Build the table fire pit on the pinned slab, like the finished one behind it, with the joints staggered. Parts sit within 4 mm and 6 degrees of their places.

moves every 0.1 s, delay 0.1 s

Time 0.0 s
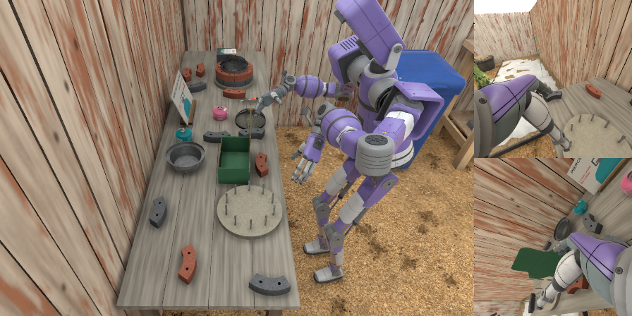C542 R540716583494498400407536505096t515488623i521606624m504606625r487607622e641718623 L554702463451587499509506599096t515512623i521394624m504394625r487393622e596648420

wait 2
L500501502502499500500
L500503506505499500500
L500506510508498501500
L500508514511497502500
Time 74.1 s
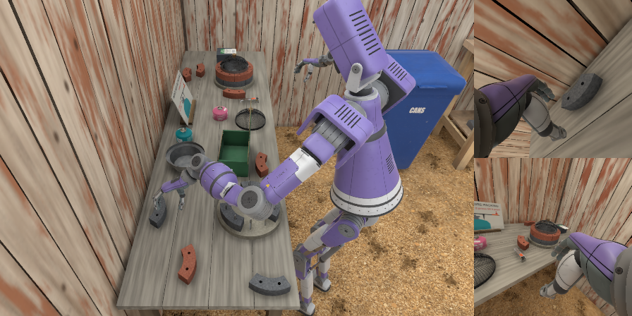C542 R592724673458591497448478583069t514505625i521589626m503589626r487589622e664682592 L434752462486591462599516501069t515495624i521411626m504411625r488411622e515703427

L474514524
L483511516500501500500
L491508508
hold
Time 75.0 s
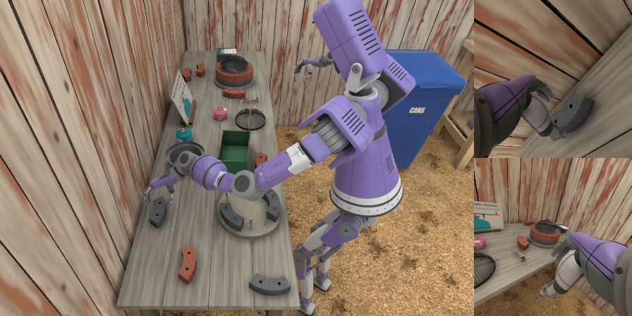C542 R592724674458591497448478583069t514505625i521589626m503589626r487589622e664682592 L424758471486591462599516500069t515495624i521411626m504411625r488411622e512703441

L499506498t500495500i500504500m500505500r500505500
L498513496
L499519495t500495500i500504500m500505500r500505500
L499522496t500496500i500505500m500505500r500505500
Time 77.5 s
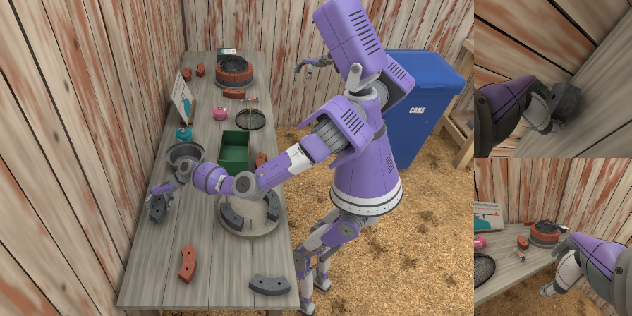C542 R592724674458591497448478583069t514505625i521589626m503589626r487589622e664682592 L424761469481592464598516489040t517482624i521428625m504427626r487423621e514704438

L507462502500519500500e499484459
L510461504500519500500e500482462
L512461505500519500500e499479464
L513462506501519500500t500459486m501513496r500505500
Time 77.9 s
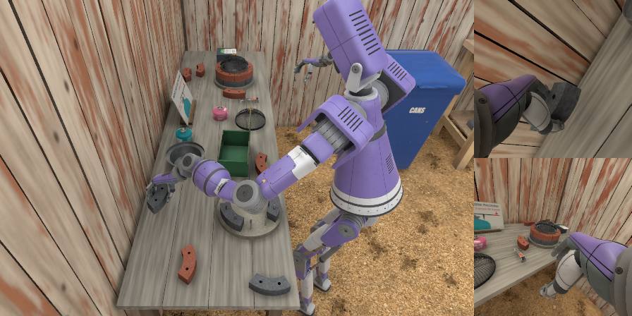C542 R592724674458591497448478583069t514505625i521589626m503589626r487589622e664682592 L428745471472591470591516462040t517482624i521428625m504427625r487423621e514697421

L515461506501519499500
L517461507500519500500
L519464508500519500500
L521467509500518500500
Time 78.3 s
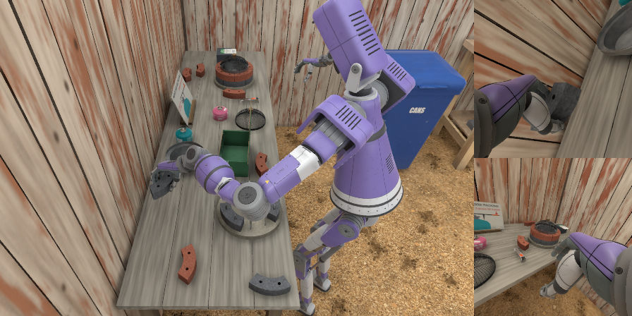C542 R592724674458591497448478583069t514505625i521589626m503589626r487589622e664682592 L434732474466591478579516441040t516483624i521428625m504427626r487423622e514686409

L523467510500519500500
L524468511501519499500
L526469512501519499500
L527472513500519500500
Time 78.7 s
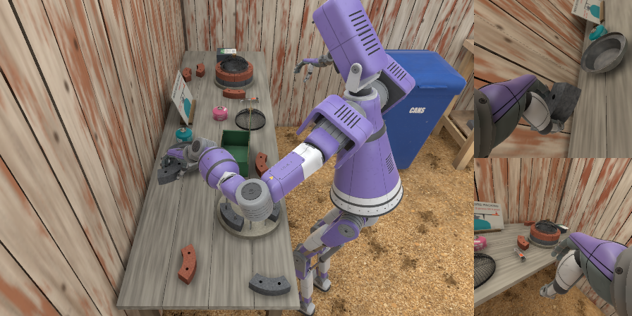C542 R592724674458591497448478583069t514505625i521589626m503589626r487589622e664682592 L445719479461591488560515421040t516483624i521428625m504427626r487423622e515673401

L528474513500519500500
L530476514501519500500
L531478514501518500500t499459486r501506499
L532480515501519500500
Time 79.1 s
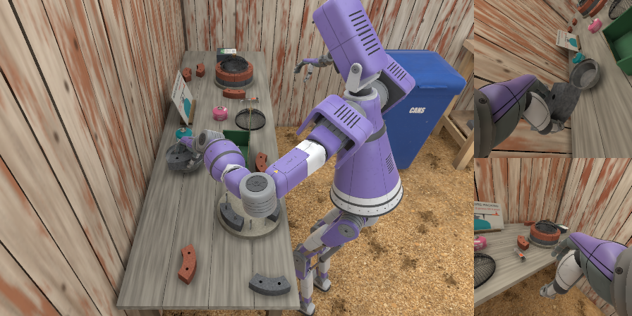C542 R592724674458591497448478583069t514505625i521589626m503589626r487589622e664682592 L457709485459591499536515408040t516483624i521428625m504427626r487424622e517662396

L532483515501519500500
L533485516500519499500
L533487516500518499500
L534490516501518500500
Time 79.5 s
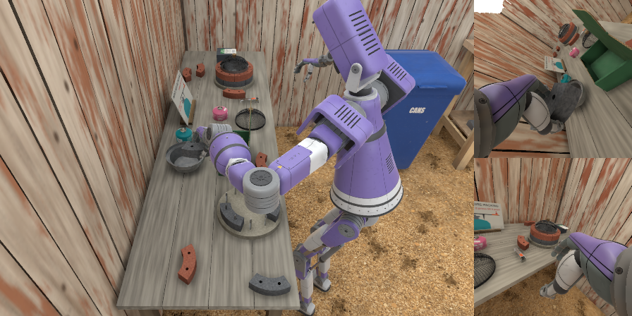C542 R592724674458591497448478583069t514505625i521589626m503589626r487589622e664682592 L473703493461592512506515401040t515483624i521428625m504427626r488423622e518657395

L535493517501519500500
L534497516500519500500
L533501516500519500500
L530503515500519499500
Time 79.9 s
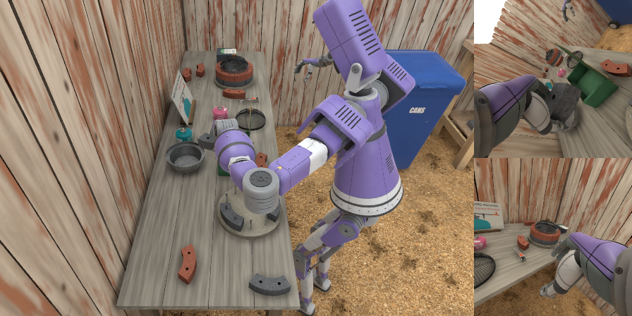C542 R592724674458591497448478583069t514505625i521589626m503589626r487589622e664682592 L486703500465591521481515403040t515483624i521428625m504427626r488423622e517660396

L524505512500517499500
L517505508500513500500
L511504505500508500500
L506502502500504500500
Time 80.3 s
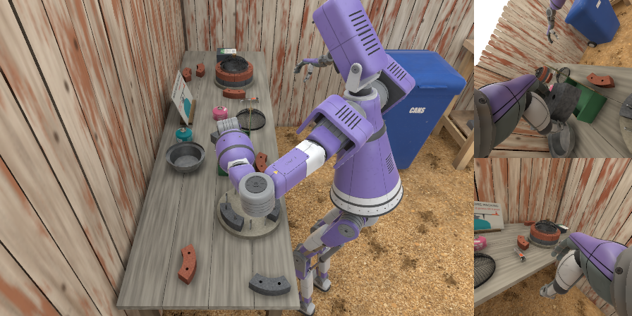C542 R592724674458591497448478583069t514505625i521589626m503589626r487589622e664682592 L494705504470591527462515409040t515483624i521428625m504427626r488423622e516666398

hold
L501499500
hold
hold
B500500503
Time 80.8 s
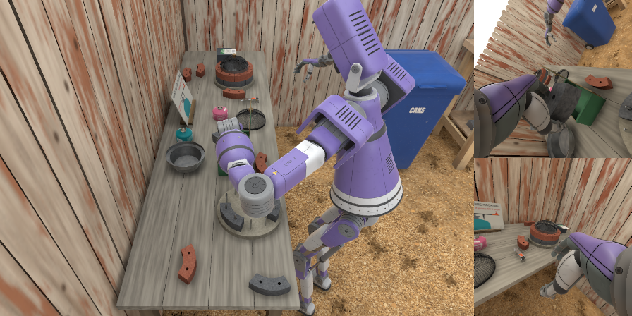C542 R592724674458591497448478583069t514505625i521589626m503589626r487589622e664682592 L495706504471591528461515409040t515483624i521428625m504427626r488423622e516667398

B500500511
B500500524
B500500536
B500500548
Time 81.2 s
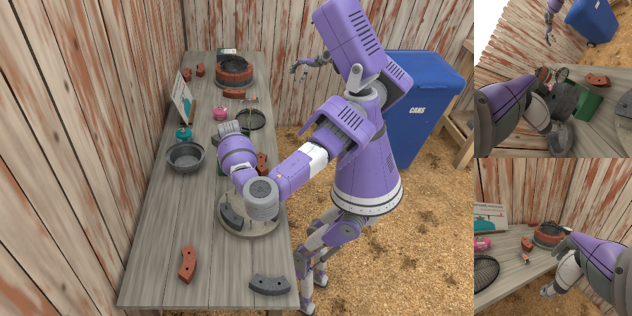C542 R580724672458591494443478579069t514505625i521589626m503589626r487589622e656682595 L494706497469591526467515407040t515483624i521428625m504427626r488423622e521667393

B500500557
B500500566
B500500570
B500500575
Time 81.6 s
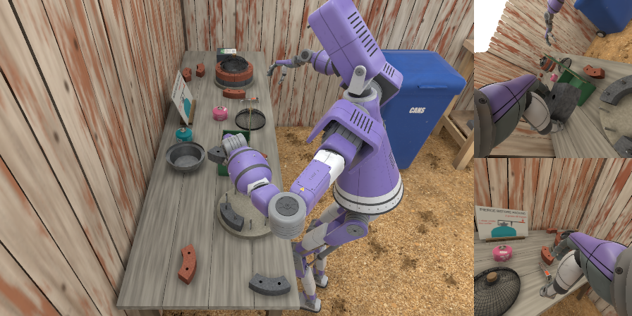C542 R545724663460591486429479567069t514505625i521589626m503589626r487589622e634682602 L493706475465591520485515402040t515483624i521428625m504427626r488423622e540667378

B500500578
B500500578
B500501573
B500501569
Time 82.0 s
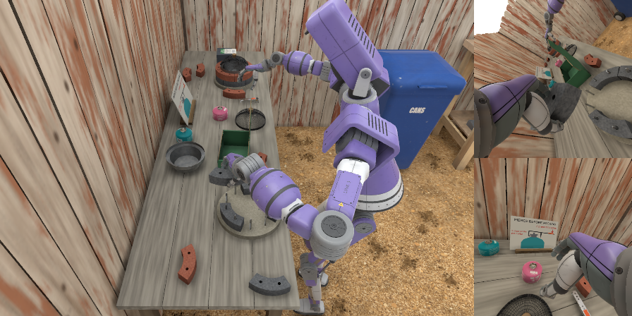C542 R505724643464591478415479549069t514505625i521589626m503589626r487589622e606682604 L498706448461591511508515401040t515483624i521429625m504427626r488423622e565667364

B500500564
B500500555
B500500545
B500500534
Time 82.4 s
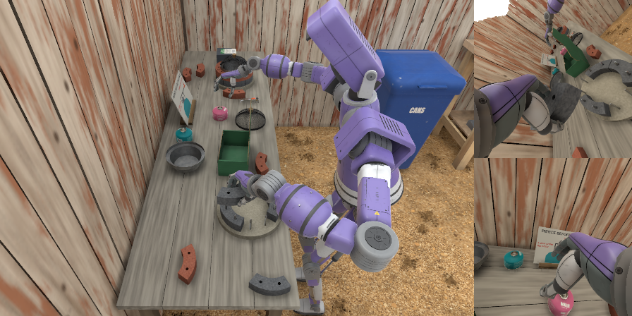C542 R480724623468591472408479534069t514505625i521589626m503589626r487589622e586682602 L505706430460591504524515404040t515483624i521429625m504427626r488423622e586667358

B500500521
hold
hold
hold
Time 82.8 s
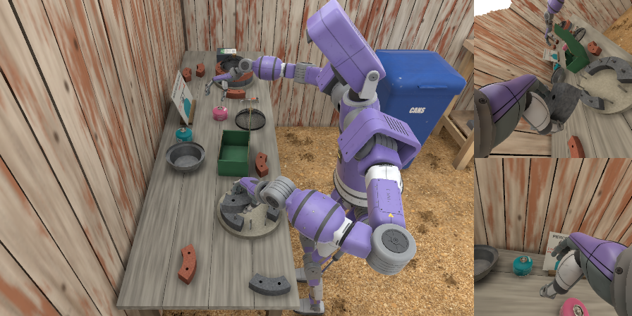C542 R475724618469591471407478530069t514505625i521589626m503589626r487589622e581682601 L507706426460591503528515405040t515483624i521429625m504427626r488423622e591667358

hold
hold
L503501503
L506504507
L511512513
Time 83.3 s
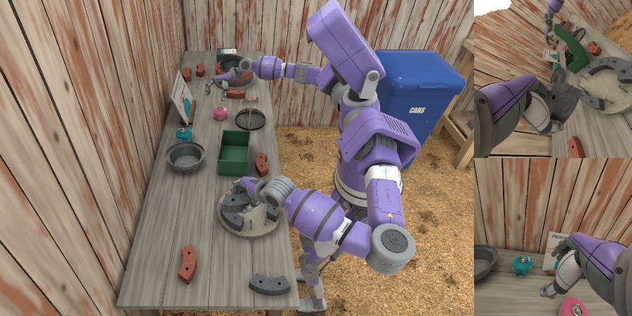C542 R475724619469591471407478531069t514505625i521589626m503589626r487589622e582682601 L508706427460592503528515405040t515483624i521429625m504427626r488423622e591667358

L516521519
L519531524
L520536525
L519540524
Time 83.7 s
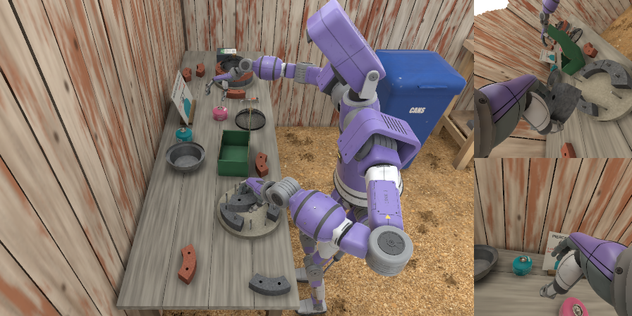C542 R475724619469591471407478531069t514505625i521589626m503589626r487589622e582682601 L515717435460591503528515405040t515483624i521429625m504427626r488423622e591673359

L518541522
L517542520
L515542518
L511536514
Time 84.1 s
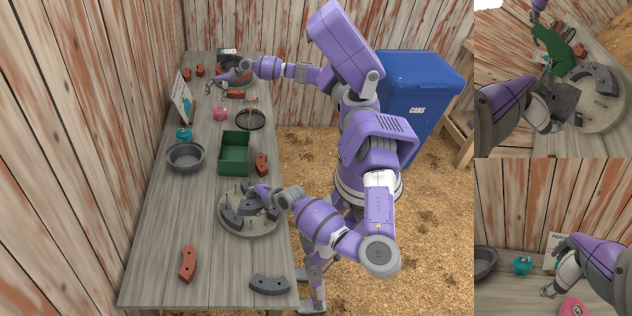C542 R475724619469591471407478531069t514505625i521589626m503589626r487589622e582682601 L522736444460592503528515405040t515483624i521429625m504427626r488423622e592687363

L508528509
L505518505
L502510502
L501503501
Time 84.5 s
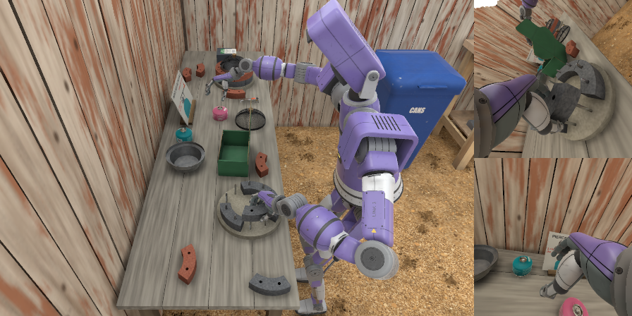C542 R475724619469591471407478531069t514505625i521589626m503589626r487589622e582682601 L525747448460591503528515405040t515483624i521429625m504427626r488423622e594694366

hold
hold
hold
L499501501499500499500
L498504501498501499500
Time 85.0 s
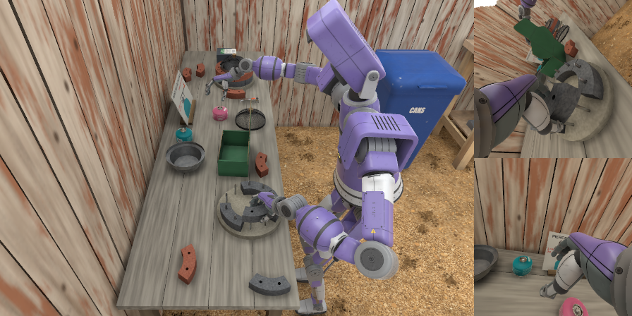C542 R475724619469591471407478531069t514505625i521589626m503589626r487589622e582682601 L525748448460592502528515405040t515483624i521429625m504427626r488423622e594695367

L499506501
L500506500
L501508500
L501511500
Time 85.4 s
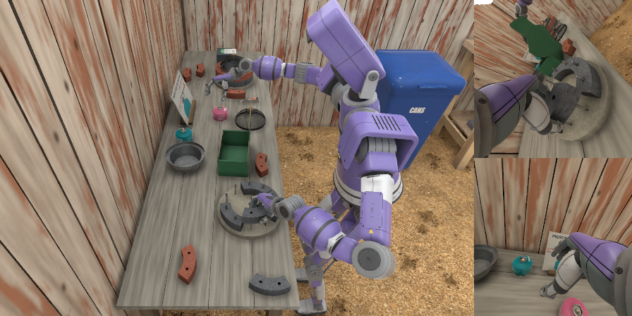C542 R475724619469591471407478531069t514505625i521589626m503589626r487589622e582682601 L524752449461592501527513405040t515483624i521429625m504427626r488423622e594696368

L500514500
L500515501
L501517500
L501518500
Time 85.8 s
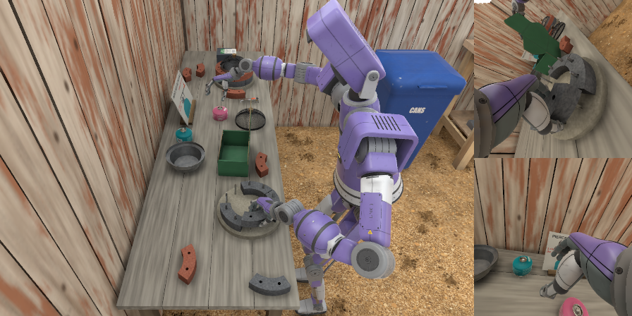C542 R475724619469591471407478531069t514505625i521589626m503589626r487589622e582682601 L524759449461592501527513405040t515483624i521429625m504427626r488423622e594699370

L500516500
L500512500
L501509500
L501506500
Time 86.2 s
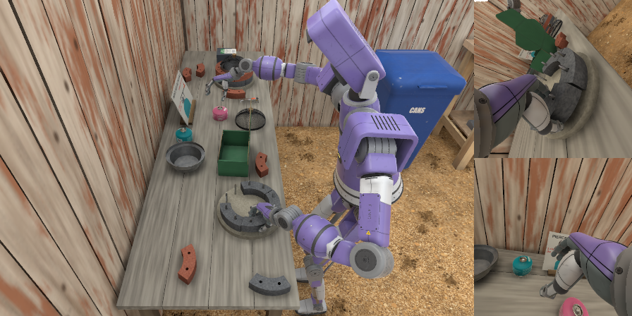C542 R475724619469591471407478531069t514505625i521589626m503589626r487589622e582682601 L524765449461592501527513405040t515483624i521429625m504427626r488423622e595702371

L500503500
hold
hold
hold
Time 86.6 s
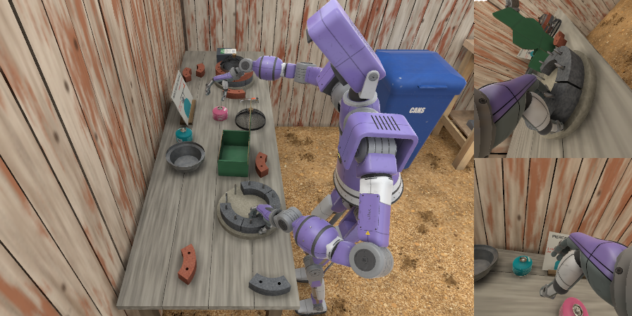C542 R475724619469591471407478531069t514505625i521589626m503589626r487589622e582682601 L524766449460592501527513405040t515483624i521428625m504427626r488423622e595702372

L500500500t500478495i500511497m500507498r500503499
L500499500t499500500i500501500m500501500r500501500
Lt500501500i500499500m500499500r500499500
L500498499t500501500i500498500m500498500r500498500
L500496499t500501500i500498500m500497500r500497500
L500493500t500501500i500497500m500497500r500497500
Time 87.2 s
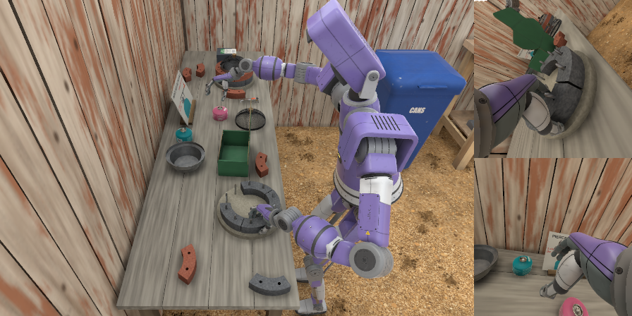C542 R475724619469591471407478531069t514505625i521589626m503589626r487589622e582682601 L524765449461592501527513405046t515486625i521426625m504424626r488421622e595702371

L500487500t500506500i500492500m500493500r500492500
L500481499500499500500t500509500i500487500m500488500r500488500
L501479496502495500500t500509500i500488500m500489500r500489500
L502481491504491500500r500495500
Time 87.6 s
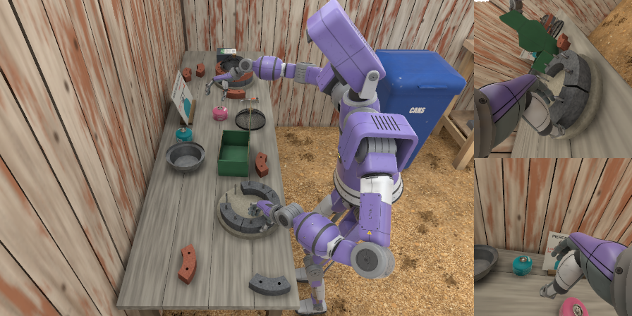C542 R475724619469591471407478531069t514505625i521589626m503589626r487589622e582682601 L524758448460592501530514406065t515494625i521414626m504414626r488410622e596699369

L502486489506487501500t500502500r500500499
L502488488507483502500r500502500
L502490487507482501500
L502492486506483501500
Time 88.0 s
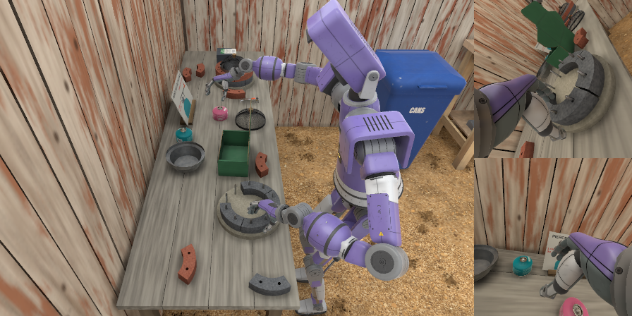C542 R475724619469591471407478530069t514505625i521589626m503589626r487589622e582682601 L525753443459591501551524417069t514496625i521412626m504411626r488410622e607699369

L502493486506483502500
L503493485507483502500
L503494484507483502500
L503494484507483502500
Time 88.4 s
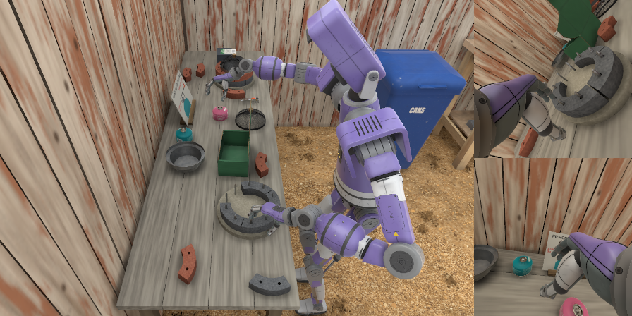C542 R475724619469591471407478531069t514505625i521589626m503589626r487589622e582682601 L526749436457590500569533435069t514496625i521412626m504411626r488410622e621703375

L502495485507483502500
L502496484507482502500
L503497484507483502500
L503497484507483502500
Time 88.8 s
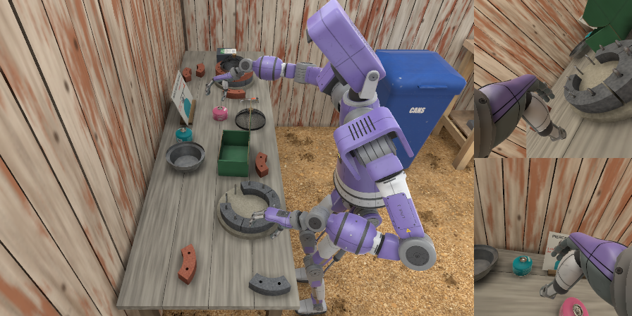C542 R475724619469591471407478531069t514505625i521589626m503589626r487589622e582682601 L527748429455589499582541459069t514496625i521412626m504411626r488410622e635708386

L503497484507483502500
L503497484507483502500
L503498483508483502500
L502499483508483502500
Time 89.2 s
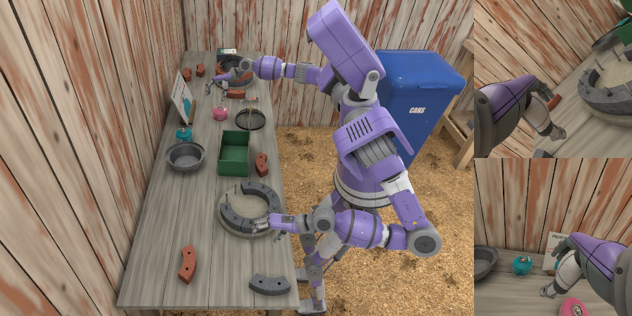C542 R475724619469591471407478531069t514505625i521589626m503589626r487589622e582682601 L529746422453588497587547486069t514496625i521412626m504411626r488410622e645713401

L502500484507483502500
L503500484507483502500
L503500484508483502500e507507535
L503500484508483502500e504505527
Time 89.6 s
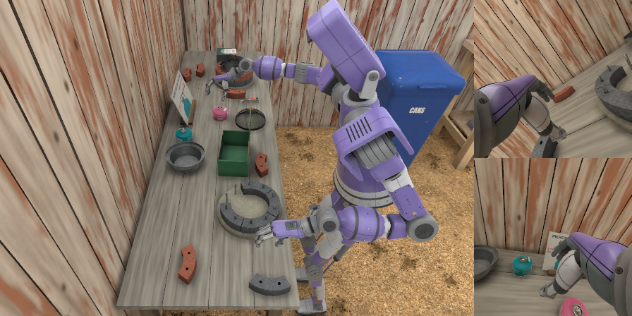C542 R475724619469591471407478531069t514505625i521589626m503589626r487589622e582682601 L530746414451587495586549514069t514496625i521412626m504411626r488410622e649716417

L502501483508483502500e502504521
L502502483508483503500e500504519
L502502483508483503500e499504518
L503503484508483502500e498505517
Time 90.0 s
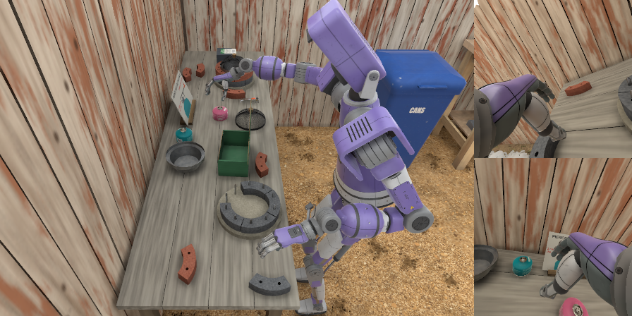C542 R475724619469591471407478531069t514505625i521589626m503589626r487589622e581682601 L531747407449586493577549541069t514496625i521412626m504411626r488410622e649718425

L503503484508484503500e497504515
L503505484508484503500e496504513
L502505484508483503500e494505512
L502506484508483503500e493506509
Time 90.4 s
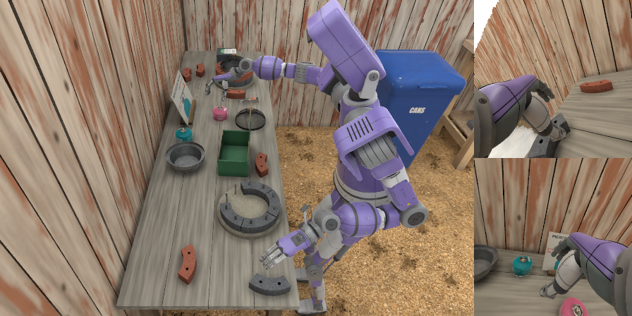C542 R475724619469591471407478531069t514505625i521589626m503589626r487589622e582682601 L532748400447585491562545564069t514496625i521412626m504411626r488410622e648720430

L503507485509483503500e493505506
L503507486509484503500e492505504
L502507487509484503500e491505503
L502509488509484503500e491506501
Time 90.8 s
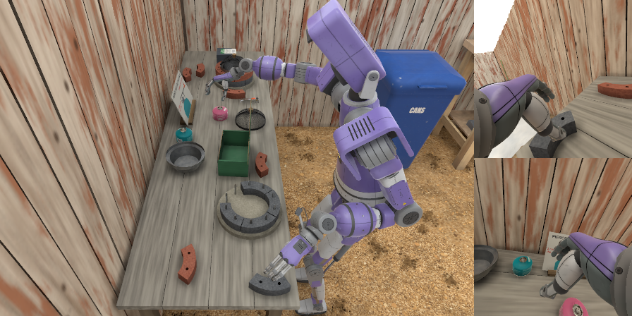C542 R475724619469591471407478531069t514505625i521589626m503589626r487589622e582682601 L534752393445583489539536585069t514496625i521412626m504411626r488410622e645722432

L501508490509484503500e490506498
L502508492509484503500e490505496
L501507493508485503500e490505497
L501507494507486502500e490505498
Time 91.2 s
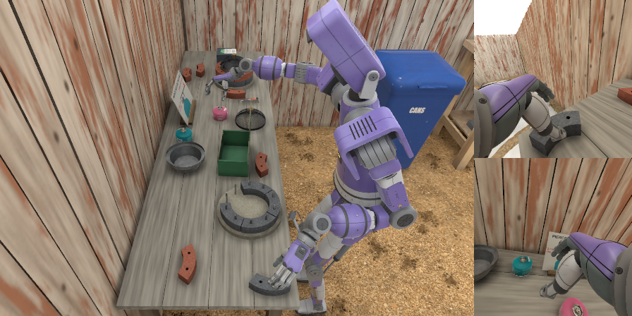C542 R475724619469591471407478531069t514505625i521589626m503589626r487589622e582682601 L534756389444582487517526595069t514496625i521412626m504411626r488410622e641724431

L501506495505490502500e493504497
L500505496503495501500e497502495
L501504497502498500500e499500496
Le500500498
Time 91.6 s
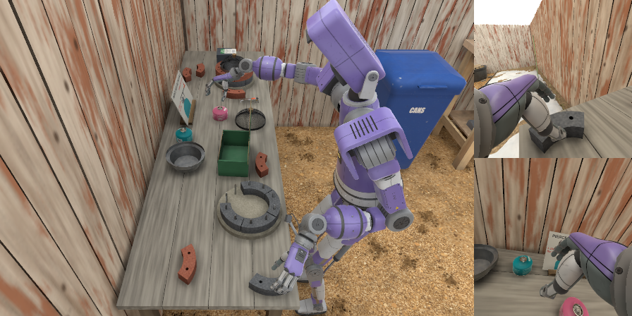C542 R475724619469591471407478531069t514505625i521589626m503589626r487589622e582682601 L534757388444582487509522597069t514496625i521412626m504411626r488410622e639725429

L500500500
hold
hold
hold
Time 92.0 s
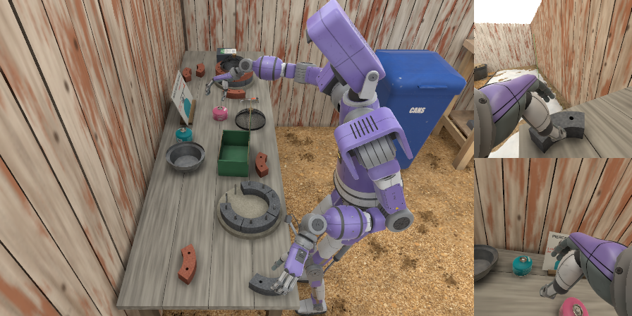C542 R475724619469591471407478531069t514505625i521589626m503589626r487589622e582682601 L534757388444582487509522597069t514496625i521412626m504411626r488410622e639725429

L497506499t501499500i500502500m500503500r500502500e498500492
L494513499t501496500i500504500m500505500r500504500e496500484
L493519499i500504500r500504500e495500482
L494522499499500501500t500496500i500504500m500505500r500504500e494500483
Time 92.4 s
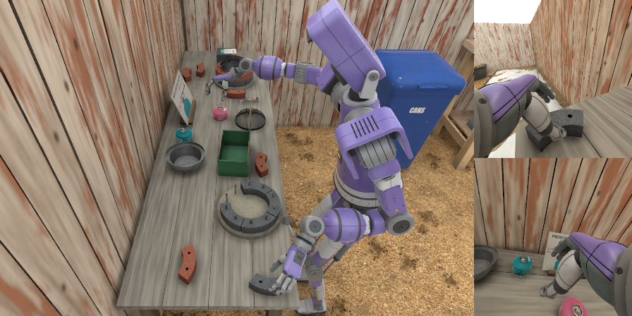C542 R475724619469591471407478531069t514505625i521589626m503589626r487589622e582682601 L532762388444582487509522597063t515493625i521415626m504415626r488413622e637725424

L496522499t500496500i500505500m500505500r500504500e495500483
L498520499t500496500m500506500r500505500e495499483
L499514500t500496500i500505500m500506500r500505500e496499486
L499509500t500496500i500505500m500506500r500505500e497499490
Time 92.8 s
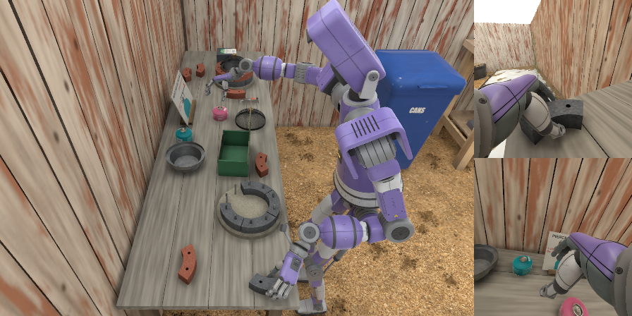C542 R475724619469591471407478531069t514505625i521589626m503589626r487589622e582682601 L531770387443581486509523597053t515489625i521420626m504422626r488419622e635725418

L500505500t500496500i500505500m500506500r500505500
L500502500t500496500i500505500m500506500r500505500
Lt499496500i500505500m500506500r500505500
Lt499496500i500501500m500501499r500506500
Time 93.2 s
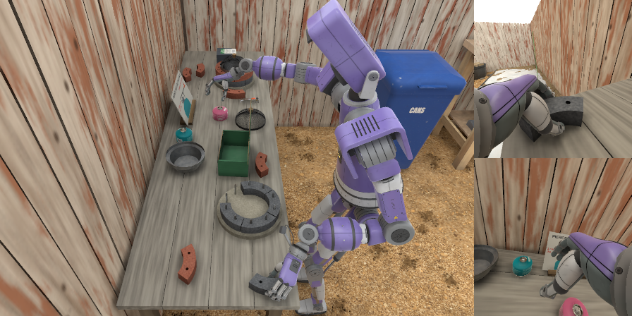C542 R475724619469591471407478530069t514505625i521589626m503589626r487589622e582682601 L531771387443581486509523597044t516485625i521425626m504427626r488425622e635725416

Lt499499500i500501500m500502499r500506500
Lt500484497i500509498m500506497r499506500
Lt502470492i500519495m500512496
Lt503459486i499525493m500515495r500507498
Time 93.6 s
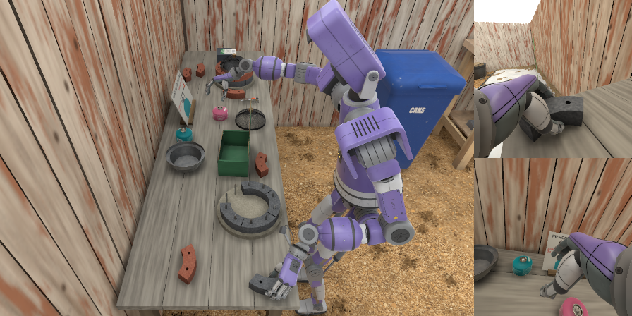C542 R475724619469591471407478531069t514505625i521589626m503589626r487589622e582682601 L531772387443581486509523597041t516482624i521426625m504427625r487430622e635725416

Lt503461487r501508498
Lt503460486i499525493m501516496
L500499500r501506498
L500497500t502460485m501514496
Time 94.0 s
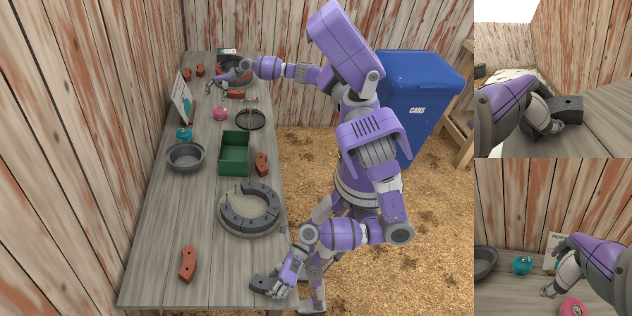C542 R475724619469591471407478531069t514505625i521589626m503589626r487589622e582682601 L531771387443581486509523597039t517482625i520427625m504429626r488433621e635725416

L499494500
L497487501
L495481503500502500500
L492476507500508500500t501459485
